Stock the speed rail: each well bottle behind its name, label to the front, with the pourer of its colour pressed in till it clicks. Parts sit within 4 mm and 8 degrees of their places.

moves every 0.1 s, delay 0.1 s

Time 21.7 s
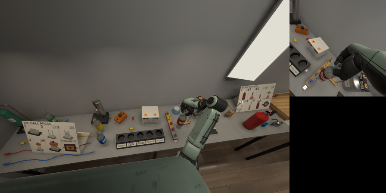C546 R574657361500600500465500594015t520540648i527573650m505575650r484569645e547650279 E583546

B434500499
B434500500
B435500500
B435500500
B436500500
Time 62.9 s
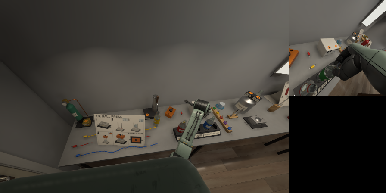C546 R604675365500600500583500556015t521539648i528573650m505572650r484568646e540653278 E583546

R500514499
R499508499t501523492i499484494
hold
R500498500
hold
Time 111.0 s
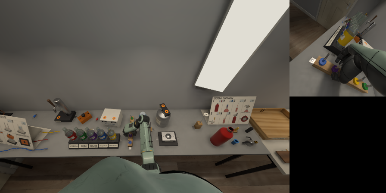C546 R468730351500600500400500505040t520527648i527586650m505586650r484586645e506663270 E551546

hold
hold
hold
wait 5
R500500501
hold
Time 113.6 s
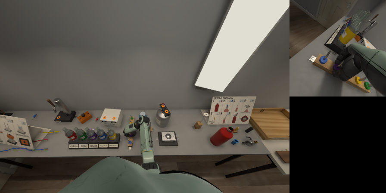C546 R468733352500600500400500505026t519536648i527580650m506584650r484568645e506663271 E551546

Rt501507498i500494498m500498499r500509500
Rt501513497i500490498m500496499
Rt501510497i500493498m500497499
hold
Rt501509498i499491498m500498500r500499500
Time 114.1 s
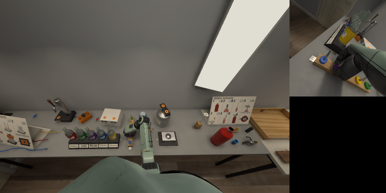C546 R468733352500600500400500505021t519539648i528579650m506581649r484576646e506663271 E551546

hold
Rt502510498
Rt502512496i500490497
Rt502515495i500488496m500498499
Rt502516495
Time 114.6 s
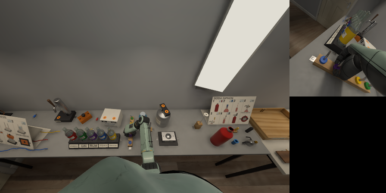C546 R468733352500600500400500505021t519539648i527578650m506579649r484575645e506663271 E551546

Ri499487496m500497499
Rt503517495i499486496m500497499
Rt503519494i499484496m500496499
Rt502515496i499487497m500497500
hold
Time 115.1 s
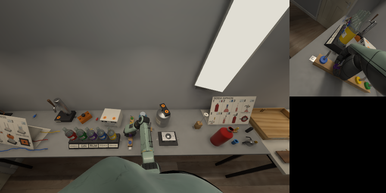C546 R468733352500600500400500505020t519540648i528578650m506579649r484575645e506663271 E551546

Ri499487496
hold
hold
hold
R500492500
R500481501
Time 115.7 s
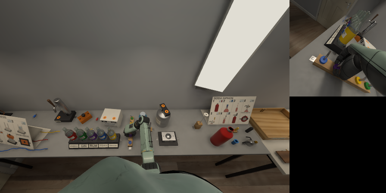C546 R468733352500600500400500505020t519540648i527578650m506579649r484575645e506663271 E551546

R497469503
R493462505t503518494i499486496m500497498
R485460511t504521493i499485495m500496498
R477461516t504523492i499483495m500495498
R470463518t504520493i500485495m500496499
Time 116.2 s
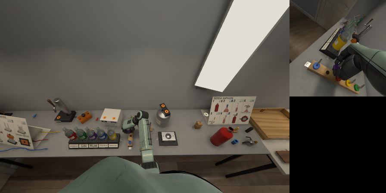C546 R466718354500600500400500505019t519540648i527578650m505579649r484575645e505662273 E551546

R467465517t503515495i500487496m500498499
R464467513500500501500
R462468509
R460469504
R459471500
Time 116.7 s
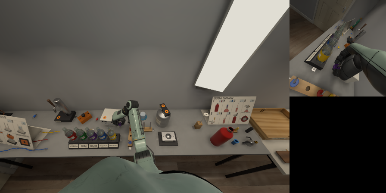C546 R445696362500600500400500505019t519540648i528578650m505579649r484575645e497656285 E551546

R458473497500499500500
R457473494
R457475492
R457477490500499501500
R456479487
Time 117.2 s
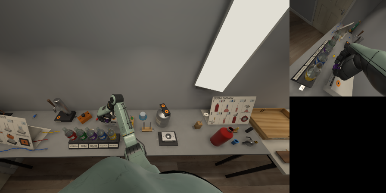C546 R422681361501600500400501504019t519540648i528578650m505579649r484575645e486651290 E551546

R456481484t503516495i499486496m500497499
R457483481
R458486478500499501500
R463490479
R471494481
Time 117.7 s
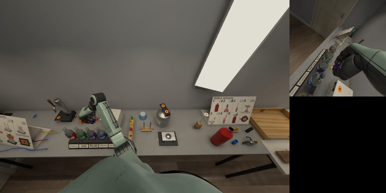C546 R397671351500600500400500503019t519540648i528578650m505579649r484575645e473646290 E551546

R481500487t503517495
R490505493
R497511497500499500500
R500514500
R500509500500500501500
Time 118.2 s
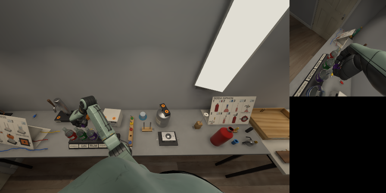C546 R388673345500600500400500502019t519540648i528578650m505579649r484575645e469646288 E551546

hold
hold
R501500500
hold
hold
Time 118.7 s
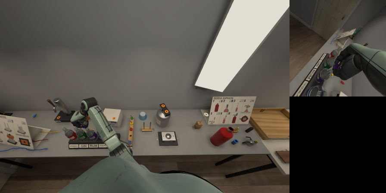C546 R388675345500600500400500502019t519540648i528578650m505579649r484575645e470647287 E551546

hold
R501501499
R502502499
hold
R501501500
R500506500
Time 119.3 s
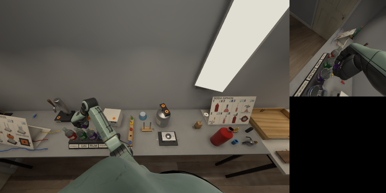C546 R388676345500600500400500502019t519540648i528578650m505579649r484575645e470647287 E551546

R500511500
R500508500
hold
hold
R500505500
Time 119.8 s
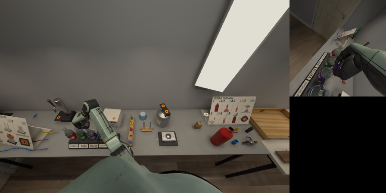C546 R388679345500600500400500502019t519540648i528578650m505579649r484575645e471648286 E551546

R500510500
R501512499
R500510499
R501511500t503520493i499484495m501496499
R500512500t503522492i499482494
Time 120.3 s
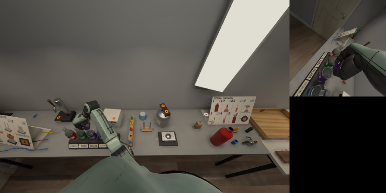C546 R388682346499600501400499502019t519540648i528578650m505578648r484575645e471648286 E551546

hold
R500510500t503523491i499484495m500496499
R501505500
R501500500
R500495500
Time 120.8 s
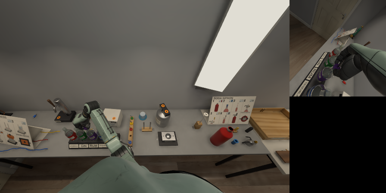C546 R388682346499600501400499502019t519540648i528578650m505578648r484575645e471649286 E551546

R500492500500500499500
R500492500t503520493i499485496m500496499
R501494499t503523492i499484495
Rm500495498
Ri499482495m501494498r500498500
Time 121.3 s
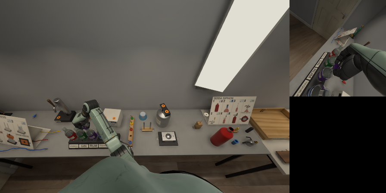C546 R388680345500600500400500502019t519540648i528578650m505578649r484575645e471648286 E551546

Rt503523492
hold
hold
hold
R501502499t501512496i500491497m500497499
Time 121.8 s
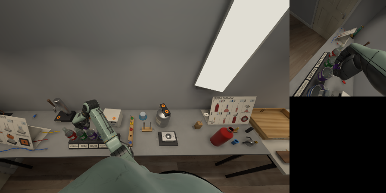C546 R388680345500600500400500502019t519540648i528578651m506578649r484573645e471648286 E551546

R500506500t500500499i500499500m500499500
Rt500499500i500501500m500501500r500501500
hold
Rt500501500i500501500m500502500r500502500
R500498499t501500500i500501500m500502500r500502500
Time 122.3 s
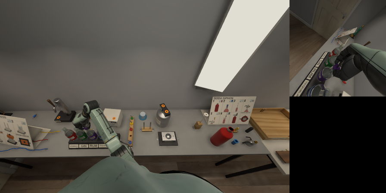C546 R388681345500600500400500502023t519537648i528579651m505579649r484573645e471648286 E551546

R500490499t500496500i500506500m500505500r500506500
R500479500t501488500i499508499m500509500r500510500
R501468500t500489500i499506499m500507500r500510500
R502461501t500493500i500502499r500507500
R505464504499503500500m500499501
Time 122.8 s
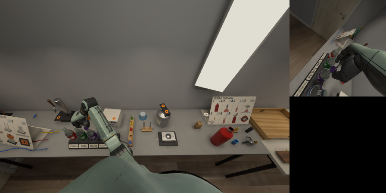C546 R388673345500600501400500502040t519528648i527586650m505588649r484583645e470647287 E551546

R511473509499507500500i500499500
R522488517500509499500m500498500
R532501525500509499500
R538513529500509500500m500499500
R540519529500509500500
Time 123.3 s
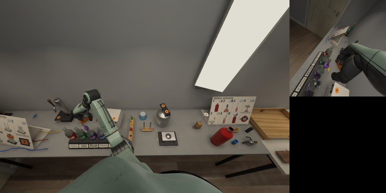C546 R398662353500600500401500514041t519526648i527586650m505586650r484586646e472645292 E551546

R539523527500508500500
R538526526500508500500
R538528524500508499500
R538529523500508499500
R537529524501509500500
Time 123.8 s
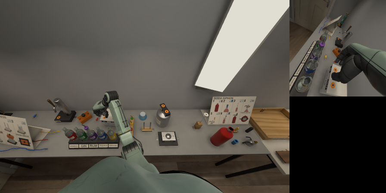C546 R420675368500600499405500530040t519526648i527586650m505586650r484586646e484650292 E551546

R538530524501509500500
R538529524501509500500
R537528524501509500500
R538528524501508499500
R538528525500508499500
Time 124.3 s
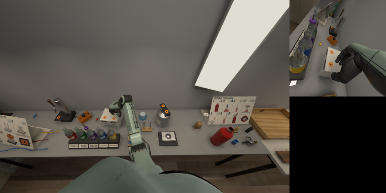C546 R441691381499600500411500546040t519526648i527586650m505586650r484586646e494652291 E551546

R538527525500508500500
R538526525501508500500
R535527523501509500500
R530529519501509499500
R519529511501507499500
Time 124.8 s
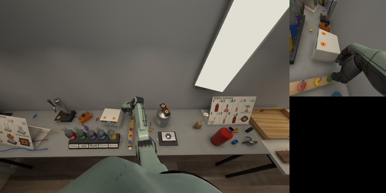C546 R462707395499600499420500559040t519526648i527586650m505586650r484586646e501650296 E551546

R507526505501505500500
R501525502
R499524500
R499524500
R499524500
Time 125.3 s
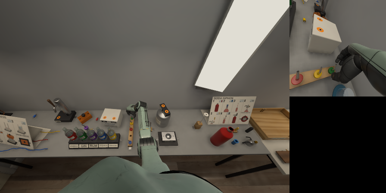C546 R467722398500600499424500565040t519526648i527586650m505586650r484586646e503649298 E551546

R500522499
R500518500
R500510500
R500503499
hold
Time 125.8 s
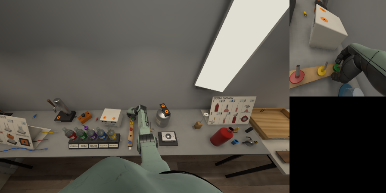C546 R467733398500600499424500565040t519526648i527586650m505586650r484586646e502646302 E551546

hold
hold
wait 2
Rt500503500i500497500m500497500r500496500
Rt500504500i500496500m500495500r500495500
Rt500504500i500496500r500495500
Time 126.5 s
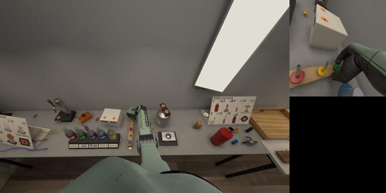C546 R467733398500600500424500565038t519528648i527584650m505584650r484584646e502646302 E551546

Rt500504500i500496500m500495500r500495500
Rt500503500i500496500m500495500r500495500
R500500500t500503500i500496500m500495500r500495500
Rt500498500i500496500m500495500r500495500
Ri500496500m499500500r500495500
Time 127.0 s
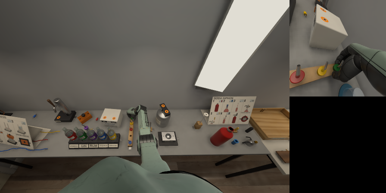C546 R467733398500600500424500565028t519531649i527578650m505577650r484576646e502646302 E551546

Rt501506499i500498499m500499499r500497500
Rt502517496i500493497m500497498
Rt503526493i500488496m501493498
Rt503524492i500488496m500493497
Rt501514496i499490497m500494498r500499500
Rt501512497
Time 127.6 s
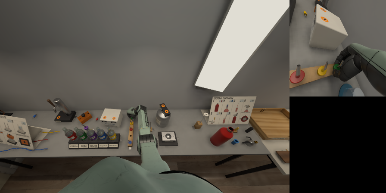C546 R467733398500600500424500565019t520538647i528576649m505576649r484573646e502646302 E551546

hold
hold
Rt501514496r500499500
hold
hold
hold
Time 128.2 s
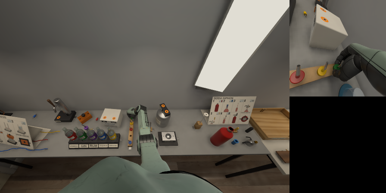C546 R467733398500600500424500565019t520537648i527576649m505575649r484571645e502646302 E551546

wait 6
R500491500
R500480500
R497468498t500515496i500489497m501494498
R493459496t500518495i500487497m501493498
R485456492500499499500t501520493i500486496m501492497
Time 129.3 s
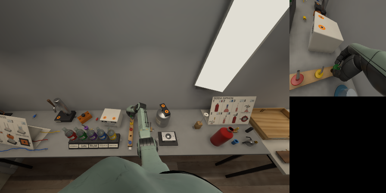C546 R466722397500600500424500565019t519537648i527576649m505575649r484571645e502649298 E551546

R477457489t502522493
R470461486t502523493i499485496m500490497r500499500
R465464484i499485495
R462468481
R461470481
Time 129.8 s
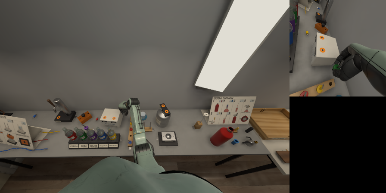C546 R453702391501600501424500565018t519538648i527576650m505575650r484570645e498653291 E551546

R460472481
R459474480499499501500
R458475480
R458476481
R458476482
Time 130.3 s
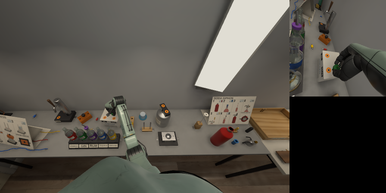C546 R428685379500600500423500564018t519537648i527575650m504575650r484570645e488653288 E551546

R458475482500499500500
R458474482
R458474483
R458475483
R458476481
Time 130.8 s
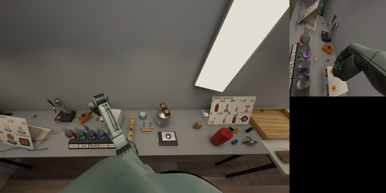C546 R404671370500600500423500564018t519537648i527575650m504575650r484570645e476649289 E551546

R457479479
R457483477500499501500
R457488474
R458494471t502520494i500487496
R460503470t501515496i500490497m501493497
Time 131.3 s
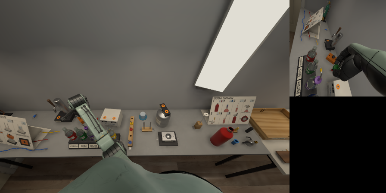C546 R380662357500600500423500563018t519537648i527575650m504575650r484570645e463643287 E551546

R463511471t502518494i499488496m501492496
R474519478t502517495i499489497m501493497
R485525487500499500500t502520494i499488496m501492497
R495525495t502522493i500486496
R500519499t501519494i500487496
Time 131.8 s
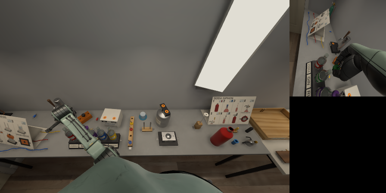C546 R365671345501600500422501562019t519537648i527575650m505575650r484570645e456642281 E551546

R501511500t501517495i499488496
Rt501515496i499490497m500493497
hold
hold
hold
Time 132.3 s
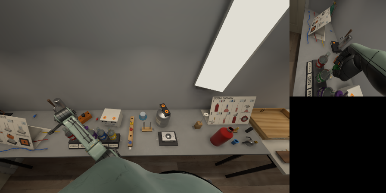C546 R365675345500600500422500562019t519537648i527575650m505574650r484570645e457644280 E551546

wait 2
R501501500
R501503501
R501508501
R501512500
R500509500
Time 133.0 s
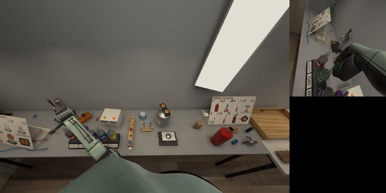C546 R366677346500600500422500562019t519537648i527575650m505574650r484570645e457644279 E551546

hold
hold
hold
R501505500
R501510500
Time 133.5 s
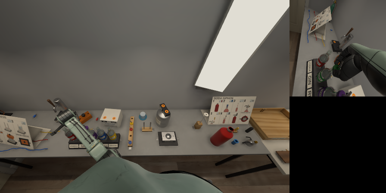C546 R366679346500600500422500562019t519537648i527575650m505574650r484570645e458644279 E551546

R500512500
R500511500
R501512499t502518494i499488496m501493497
R501513500t502521493i499487496m501492497
Rt502523492i499486495
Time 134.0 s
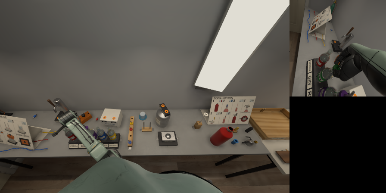C546 R365682346499600501422499562019t519537648i527575650m505574649r484570645e457645280 E551546

R500511501t503524492
R501506500
R501501500
R500497500
R500493500
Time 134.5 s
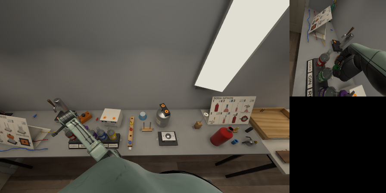C546 R366682346500600500422500562018t519537648i527575650m505574650r484570645e458645279 E551546

R500492500t502517495i500490497m500494498
Rt502519494i500489496
Rt502521493i500487496m501493497
Rt503524492i499486495m501492496
Rm501491496
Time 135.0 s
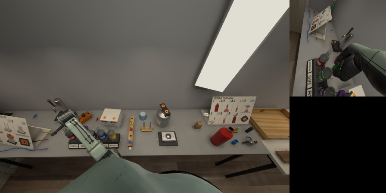C546 R366680345500600500422500562019t519537648i527575650m505575650r484570645e458645279 E551546

Ri499485495r500499500
Rt502524492i500484495
hold
R501499500t501518495i500488497m501493498
R501503500t500506498i499496499m500497499
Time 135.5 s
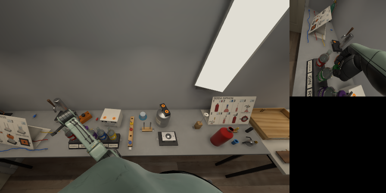C546 R366680345500600500422500562018t520538648i528575650m505575650r484569645e458644279 E551546

R501506499t500499500i499500500m500500499r500501500
R500503499i499501500m500500499
Rt501500500m500501500r500502500
R501500500t500500499i500501499m500501500r500502500
R500498500t500498499i500503499m500503500r500504500
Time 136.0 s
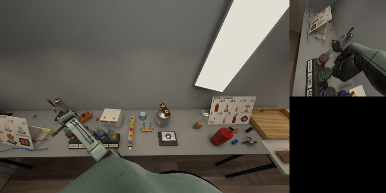C546 R366682346500600500422500562022t520535648i527577650m505576650r484570645e458645279 E551546

R500490500t500493500i500508500m500509500r500509500
R500480500t500490501i500510500m500509500r500510500
R501469500t500493501i500506500r500510500
R502461500t500497501r500508500
R507464503i500499500
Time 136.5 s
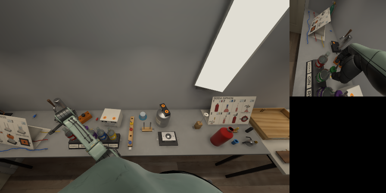C546 R366673345500600500422500563040t519526648i527586650m505585650r484581645e457643280 E551546

R515473506
R529484511
R541493516
R548503518
R550509518
